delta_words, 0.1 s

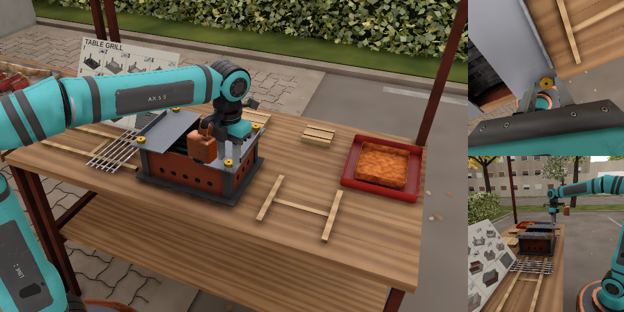R -15 635 868, 0 100 0, 81 0 -58, 36. Base. Camera 796, 0 59 81, 100 0 0

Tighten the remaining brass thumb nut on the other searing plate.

R left 17 up 25 away 7 ccw 10 open 3 B500500500
